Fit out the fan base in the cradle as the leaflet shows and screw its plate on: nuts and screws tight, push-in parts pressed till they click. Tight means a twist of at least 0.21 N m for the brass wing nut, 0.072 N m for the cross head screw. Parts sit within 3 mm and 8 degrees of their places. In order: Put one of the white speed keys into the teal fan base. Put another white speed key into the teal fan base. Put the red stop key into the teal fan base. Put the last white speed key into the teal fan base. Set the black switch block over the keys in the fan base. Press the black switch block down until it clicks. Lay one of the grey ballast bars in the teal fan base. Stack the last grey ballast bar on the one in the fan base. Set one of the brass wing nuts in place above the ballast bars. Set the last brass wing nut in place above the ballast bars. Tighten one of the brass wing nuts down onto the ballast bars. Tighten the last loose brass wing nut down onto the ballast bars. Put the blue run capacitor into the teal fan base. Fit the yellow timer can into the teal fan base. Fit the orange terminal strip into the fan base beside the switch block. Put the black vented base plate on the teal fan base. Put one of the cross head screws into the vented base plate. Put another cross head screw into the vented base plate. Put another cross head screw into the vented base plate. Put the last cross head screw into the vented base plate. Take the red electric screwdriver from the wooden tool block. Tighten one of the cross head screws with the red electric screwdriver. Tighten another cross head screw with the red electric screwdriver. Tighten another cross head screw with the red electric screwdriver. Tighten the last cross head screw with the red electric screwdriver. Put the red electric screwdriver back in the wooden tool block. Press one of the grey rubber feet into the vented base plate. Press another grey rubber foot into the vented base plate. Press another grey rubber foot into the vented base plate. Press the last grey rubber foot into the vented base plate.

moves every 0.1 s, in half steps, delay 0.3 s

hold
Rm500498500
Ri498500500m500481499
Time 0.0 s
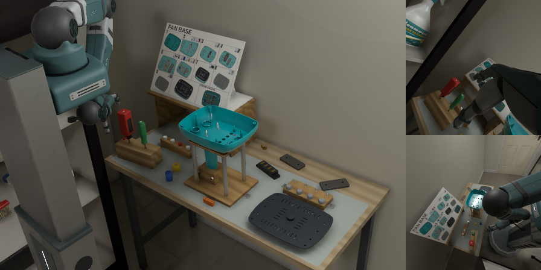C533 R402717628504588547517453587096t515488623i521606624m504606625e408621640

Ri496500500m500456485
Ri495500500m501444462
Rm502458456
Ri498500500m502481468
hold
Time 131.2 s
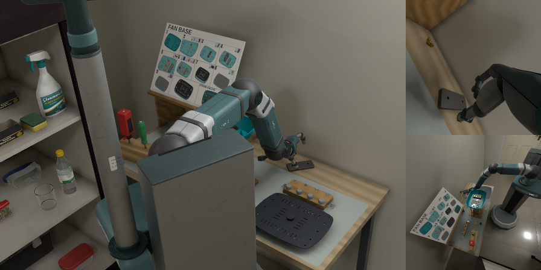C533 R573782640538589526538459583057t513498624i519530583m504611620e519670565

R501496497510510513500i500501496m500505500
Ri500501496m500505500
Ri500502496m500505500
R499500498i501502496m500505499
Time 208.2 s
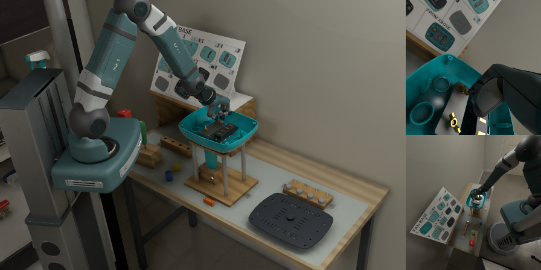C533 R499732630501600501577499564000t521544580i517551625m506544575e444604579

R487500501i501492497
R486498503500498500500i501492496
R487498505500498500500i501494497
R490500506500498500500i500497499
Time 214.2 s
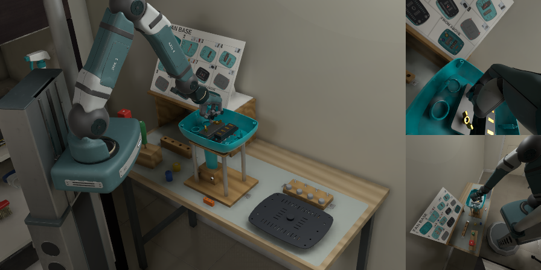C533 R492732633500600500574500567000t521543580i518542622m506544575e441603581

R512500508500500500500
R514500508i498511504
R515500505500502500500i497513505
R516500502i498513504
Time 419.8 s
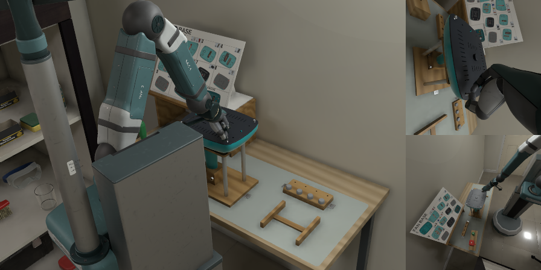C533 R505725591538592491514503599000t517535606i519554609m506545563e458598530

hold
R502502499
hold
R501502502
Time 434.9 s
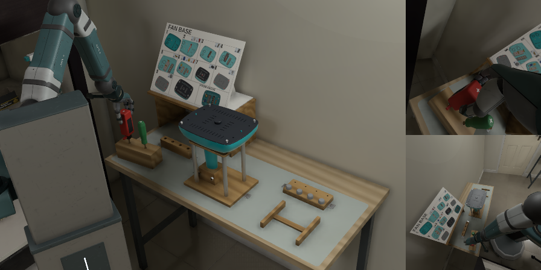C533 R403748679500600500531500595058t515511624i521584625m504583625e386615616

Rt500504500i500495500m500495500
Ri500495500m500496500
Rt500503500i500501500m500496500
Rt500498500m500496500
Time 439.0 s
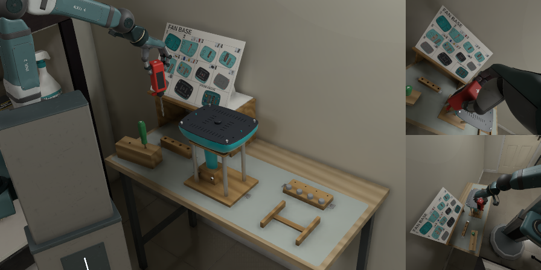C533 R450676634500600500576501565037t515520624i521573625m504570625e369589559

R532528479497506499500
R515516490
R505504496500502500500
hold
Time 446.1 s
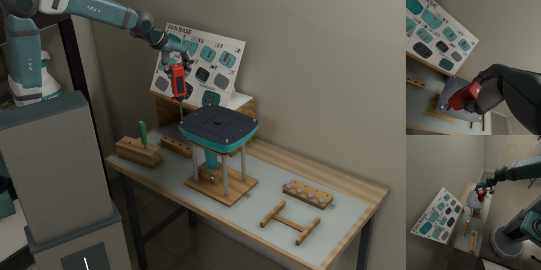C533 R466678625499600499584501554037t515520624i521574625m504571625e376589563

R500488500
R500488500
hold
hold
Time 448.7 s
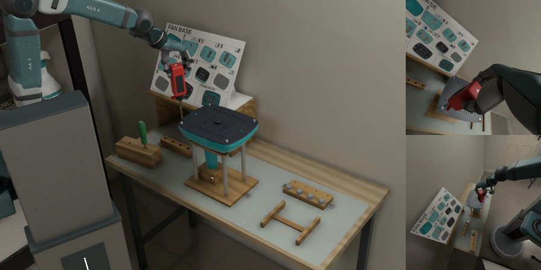C533 R465677625499600499584501554037t515520624i521574625m504571625e375589563

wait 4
R499498496
R497500493
R498502494
R499502498
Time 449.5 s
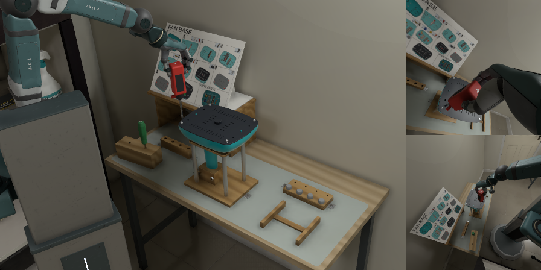C533 R465676625500600500584501554037t515520624i521574625m504571625e375589563

R500504500
R500504500
R499504498
R499504498
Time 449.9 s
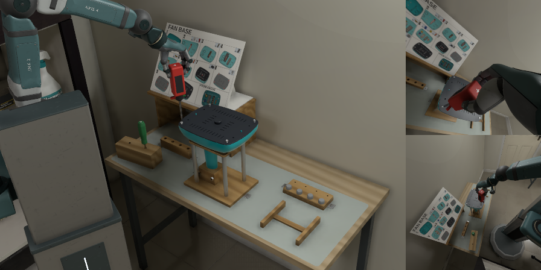C533 R465677624500600499584501554037t515520624i521574625m504571625e374589562

R500504500
Rt502529491m501490497
hold
hold
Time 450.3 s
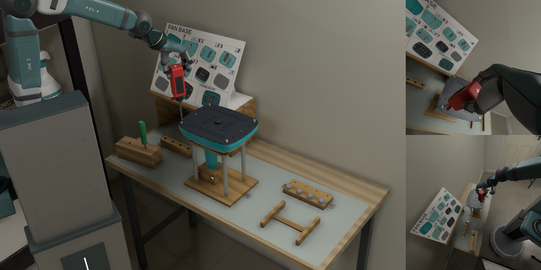C533 R465678624500600499584500554037t515520624i521574625m504571625e375589563

hold
hold
hold
R500498500
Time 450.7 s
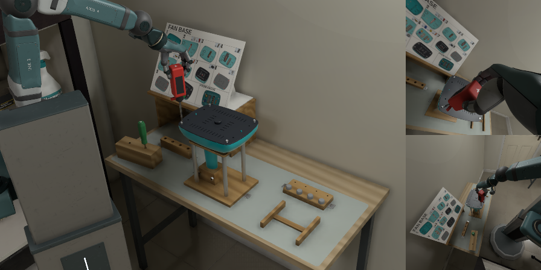C533 R465678624500600499584500554037t514521624i521574625m504571625e375589563

R500492500500500500500
R502490499
R500490500
R500492500
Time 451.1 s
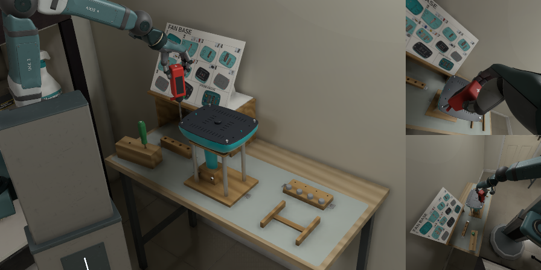C533 R465678624500600499584501554037t514521624i521574625m505571625e375589563

hold
hold
hold
Rt504529491
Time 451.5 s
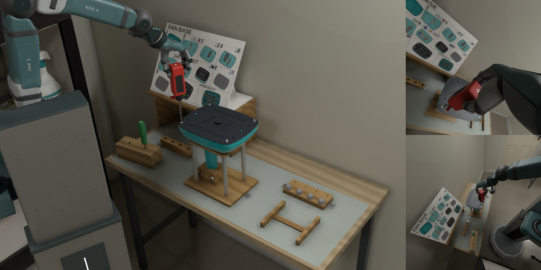C533 R465676624500600499584501554037t514521624i521574625m505571625e374589562

hold
hold
R494498502499498498500
R491500504499496498500
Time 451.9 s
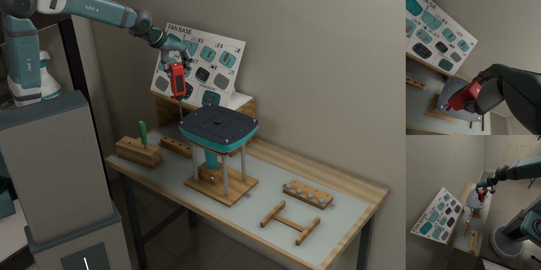C533 R465676624500600499584501554037t514521624i521574625m505571625e374589562

R493502503
R498504501
R500504500
R500504500
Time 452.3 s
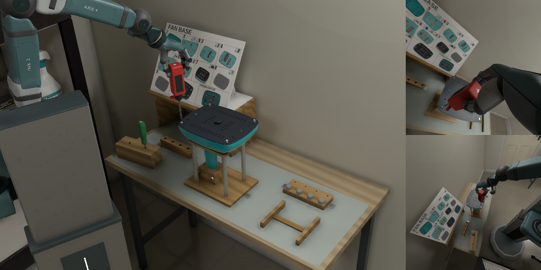C533 R464676625501600499583500555037t514521624i521574625m505571625e374589562

R500504500
R500504500
hold
Rt505529491i499481495
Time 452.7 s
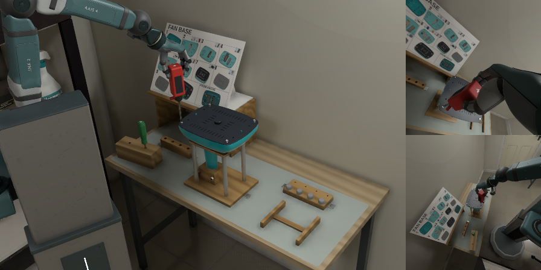C533 R464677625501600499583500556037t514521624i521574625m505571625e374589562

hold
hold
R500506500
R499512498
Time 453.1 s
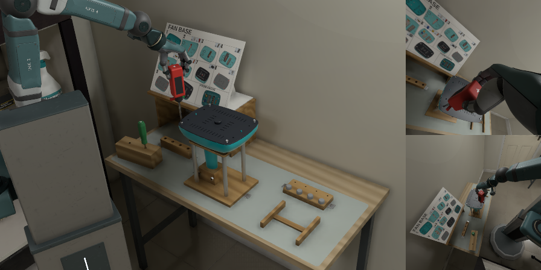C533 R464678625501600499583500556037t515521624i521574625m505571625e374589563

R497514499
R498516501
hold
R500516500
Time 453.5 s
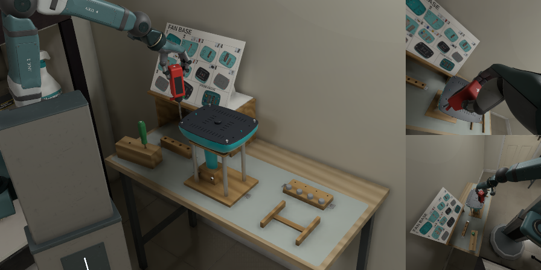C533 R464678625501600499583500555037t516521624i520574625m505571625e375589563

hold
hold
hold
Rt502529491
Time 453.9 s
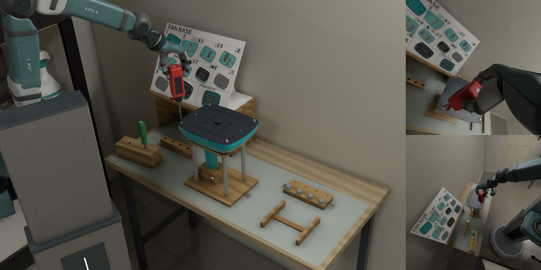C533 R464678625501600499583499556036t516521624i520574625m505571625e375589563

hold
Rt509528491
Rt513528491i500484496
hold
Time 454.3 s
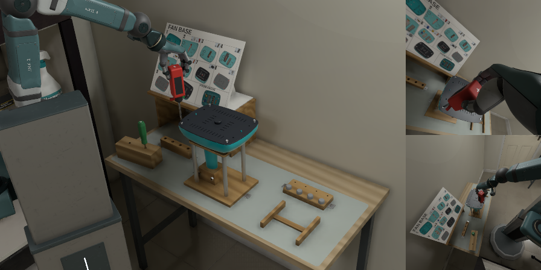C533 R464679625501600499583499556036t515521624i520574625m505571625e375589563

Rt508526492m500493498
Rt504524493i500483497m500495499
Rt501523494i500484497m500497500
Rt498521495i500488498m500498500
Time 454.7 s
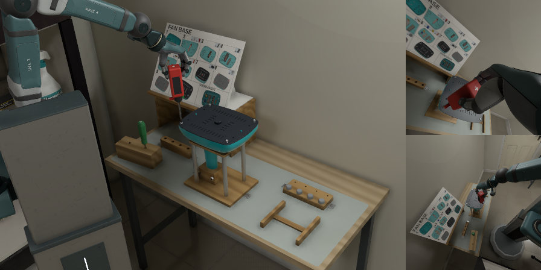C533 R464679625501600499583499556035t527521623i520575625m505568624e375589563

hold
hold
hold
hold
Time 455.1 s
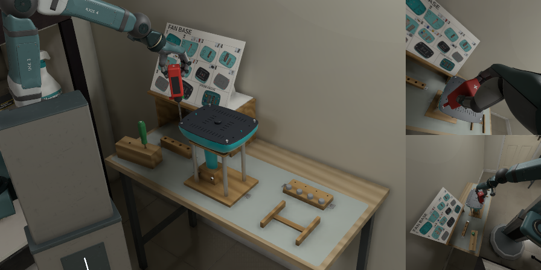C533 R464679625501600499583499556034t532523623i520576625m505568625e375589563

hold
hold
R499510498
hold
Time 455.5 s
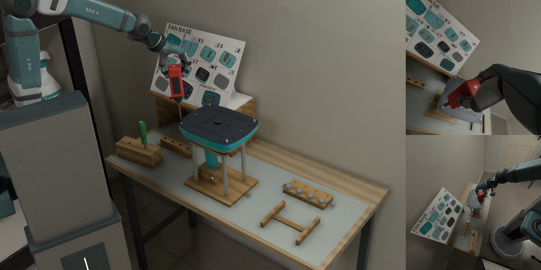C533 R464679625501600499583499556034t531523623i520577625m505569625e375589563

hold
R501510497
hold
R499510498499502503500
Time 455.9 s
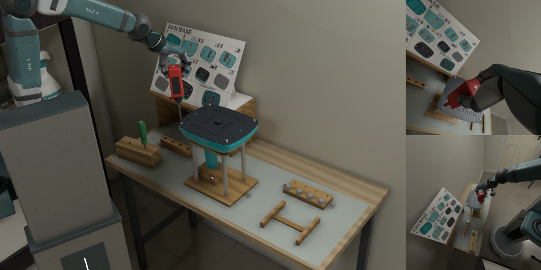C533 R464679625501600499583499556034t531523623i520577625m505569625e375589563

R499510498
hold
hold
R501508497501502502500
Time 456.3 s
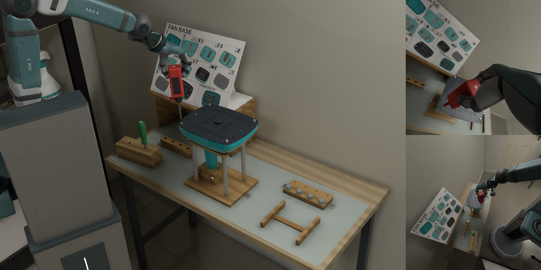C533 R464679625501600499583500555034t531523623i520577625m505569625e375589563

hold
hold
R500510496
Rt504519495
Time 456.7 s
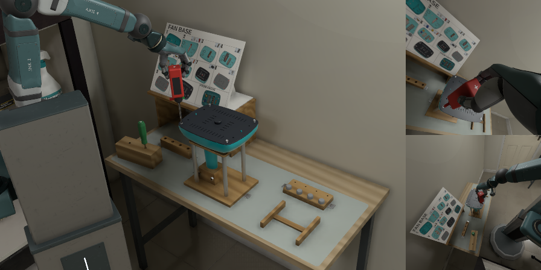C533 R464680625501600500584500555035t529523623i520577625m505570625e375589563

Rt508519494m500492498
R500498500500500500500t512519494
Rt514519494
Rt514519493
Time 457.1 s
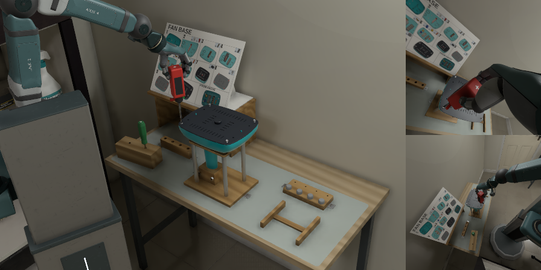C533 R464680625501600500584499555036t524524623i521576625m505573626e375589563

Ri500488498
hold
hold
hold
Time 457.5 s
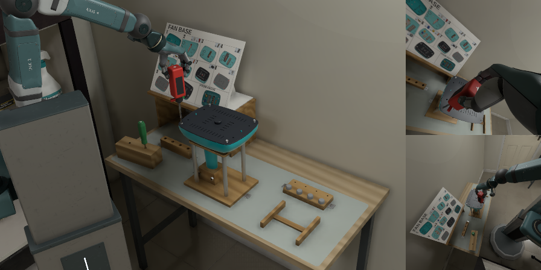C533 R464680625501600500583499556036t529523624i521575625m505574626e375589563

hold
R500496496498498501500t479502501i499497499m499498499
R497492499494492500500t480513499i499489498m500495499
R494490502493490498500t484524494i499483496m500492497
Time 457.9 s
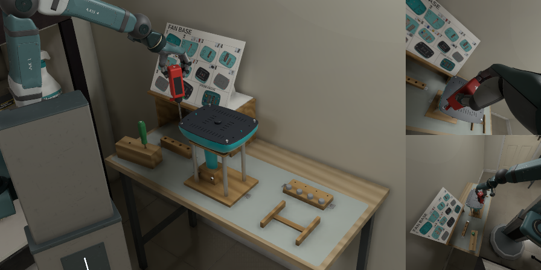C533 R464680625501600500583499555033t537525622i522574625m505570625e375589563

R494490507495490498500t497531490i500481496m500488496
R493488509497490497500t499531490m500487496
R492486512497490497500i500481495
R493482509t499530490m501488496
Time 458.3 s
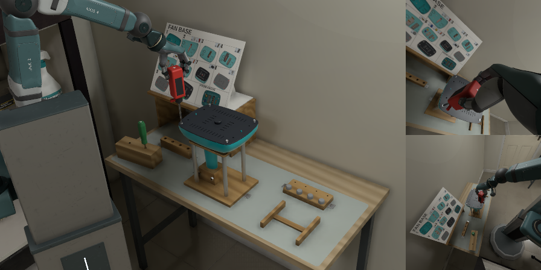C533 R464679625502600496581501559036t525522624i520573625m504572626e375589563

R495480504
hold
R498498501500498500500
R498500501t499530490
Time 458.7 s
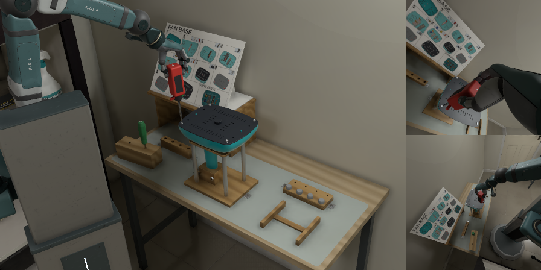C533 R463677626504600494577501564034t527523624i520573625m503571626e374589563

hold
R503494501
R509476507
R518460519t498530489m501490496
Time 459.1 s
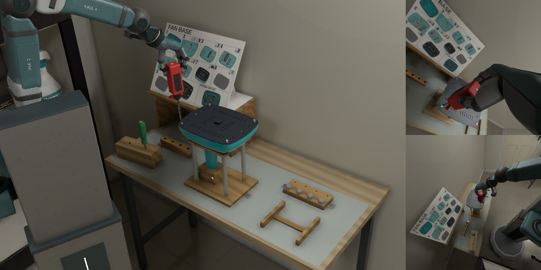C533 R463676626504600494577501564034t528523624i519573625m503571626e374589562

R539462540501500502500
R563476563503502503500
R579488576
R580494578503502501500t496528491i501480495
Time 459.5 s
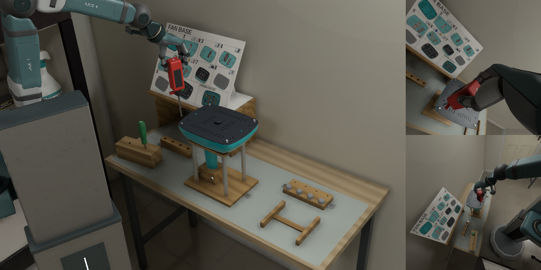C533 R465672628504600494577501564033t531524624i519573625m503570626e374589563

R575498576504502500500
R568508570504502500500
R547528548
R522544524
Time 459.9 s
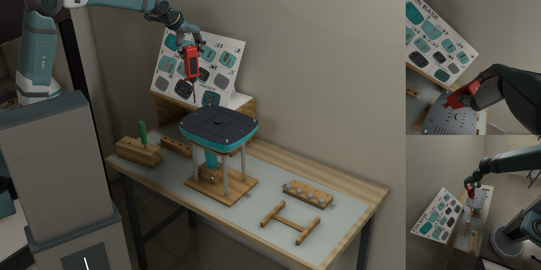C533 R480669643502600495577502564032t533525623i519574625m503570625e389593574

R504530505
R497510499
hold
hold
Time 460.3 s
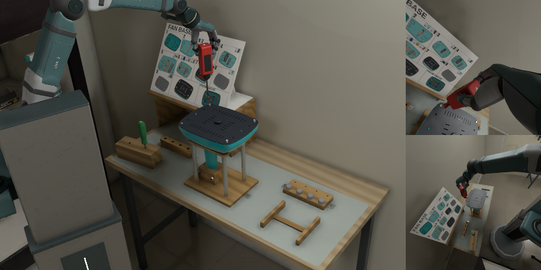C533 R490674654501600497578502563032t533525623i520574625m504569625e401600583

hold
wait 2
R500498500
R502500499501500497500
R501502497
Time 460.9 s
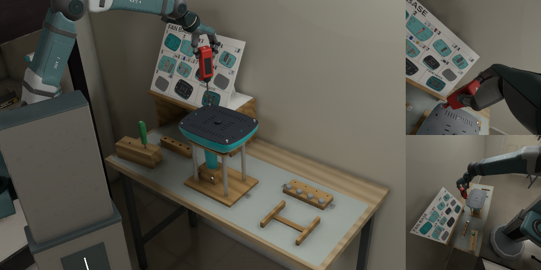C533 R490676654501600497578501563032t533525623i520574625m504569625e401600583

R499504498t497528491m500491497
R498504501
R498504501
R500504500
R500504500
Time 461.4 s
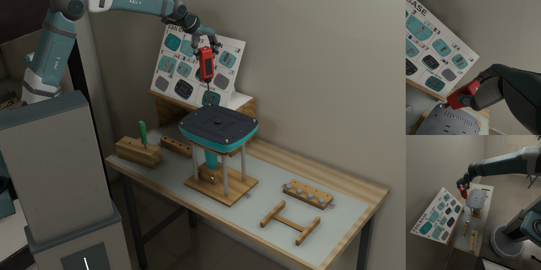C533 R491677653502600498578499563032t533525623i520574625m503569625e401600583

hold
hold
R500496500
R500490500
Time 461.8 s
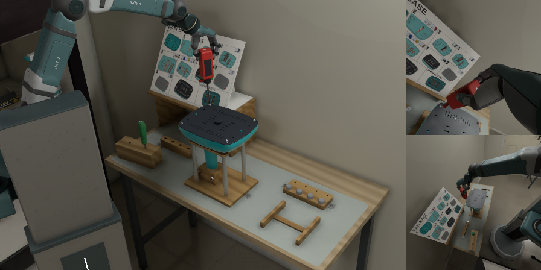C533 R490678654503600498578499563031t535526623i519574625m503569625e401600583

R500488500
R499488498
hold
R500496500
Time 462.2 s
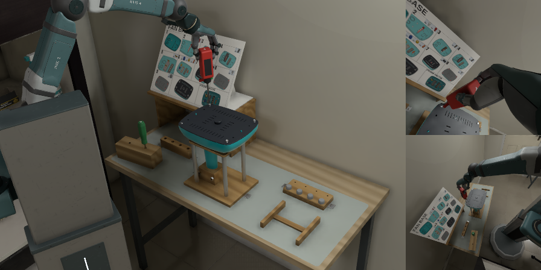C533 R490677654502600498578500563031t535526623i519574625m503569625e401600583

Rt494527491
hold
hold
hold
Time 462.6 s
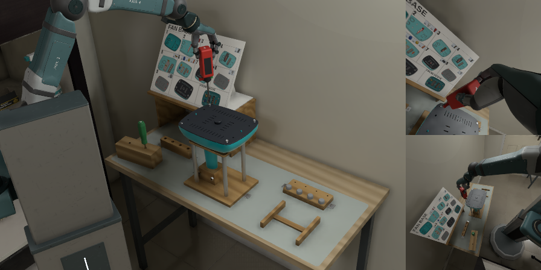C533 R491676654502600498578500563031t535526623i519574625m503569625e401600583

hold
R499500496
R498500494497498499500
R499502496
R499502498
R500504500
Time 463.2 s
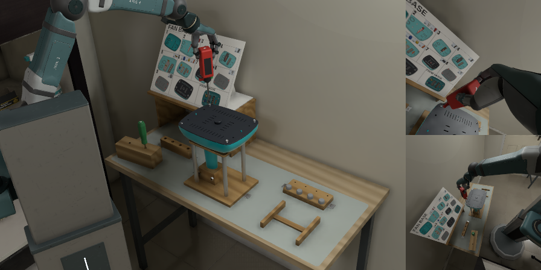C533 R490676653502600497578500563031t535526623i519574625m503569625e401600583

R500504500
R500504500
R498504501
Rt493527491
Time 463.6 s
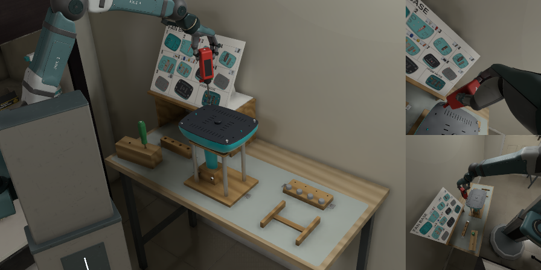C533 R490677653503600497577500564031t535526623i519574625m503569625e401600583

R500504500500500500500
hold
hold
hold
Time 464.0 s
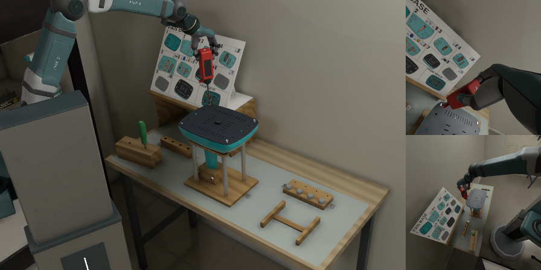C533 R490678653503600497577500564031t535526623i519574625m503569625e401600583

hold
hold
R499498498
R500492500501502502500
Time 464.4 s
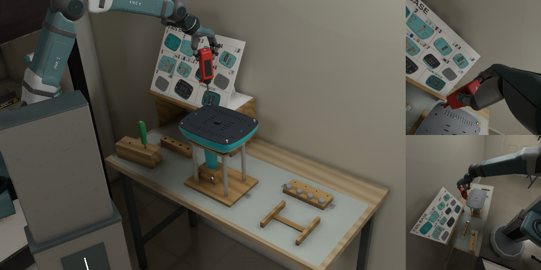C533 R490678653503600497577500564031t535526623i519574625m503569625e401600583

R500490500
R500488500500500500500
R499492498
hold
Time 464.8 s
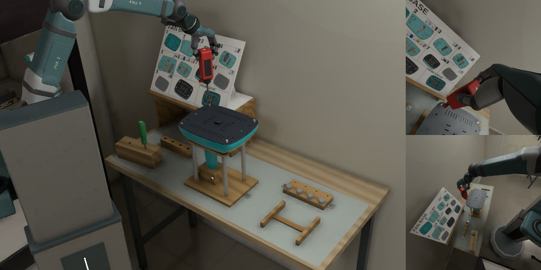C533 R490677653502600497578500563031t535526623i519574625m503569625e401600583

hold
hold
Rt492528490m501492497
hold
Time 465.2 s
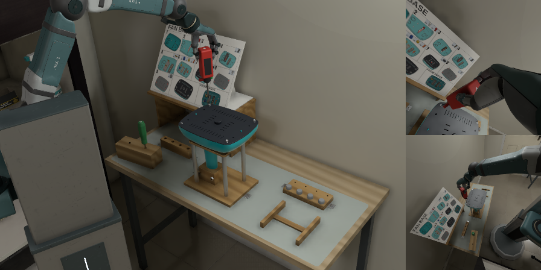C533 R490676653502600497577500563031t535526623i519574625m503569625e401600583

hold
R503498501499498498500
R505498502
R503500503
R501504502
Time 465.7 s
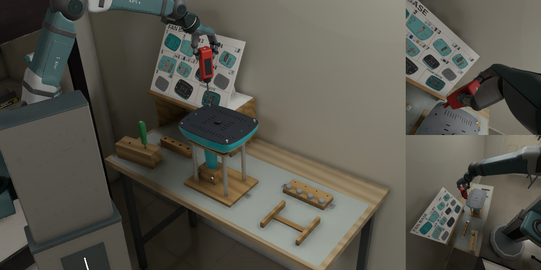C533 R490676653502600497577500563031t534525623i519574625m503569625e401600583

R500504500
R499504498
R499504498
R498504501
